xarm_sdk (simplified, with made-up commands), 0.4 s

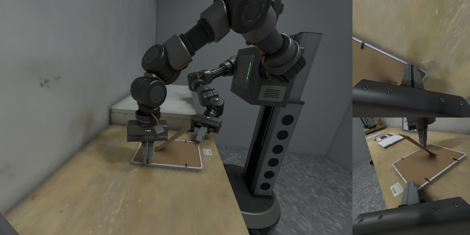R 384 369 27, 41 79 -46, 89 -46 0, 0. L 555 523 25, 0 0 -100, 97 25 0, 3. Camera 470 936 318, 2 -94 -34, -100 -4 8
right.set_servo_cartesian([383.7, 368.9, 27.2, -179.8, -62.7, 62.6])
right.set_gripper_position(0)
left.set_servo_cartesian([554.9, 523.0, 25.1, 179.8, 0.1, 104.6])
left.set_gripper_position(26)

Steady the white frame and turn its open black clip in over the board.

right.set_servo_cartesian([384.2, 368.2, 23.1, -180.2, -62.1, 63.0])
left.set_servo_cartesian([552.4, 522.5, 25.3, 179.9, -0.1, 87.3])
left.set_gripper_position(142)
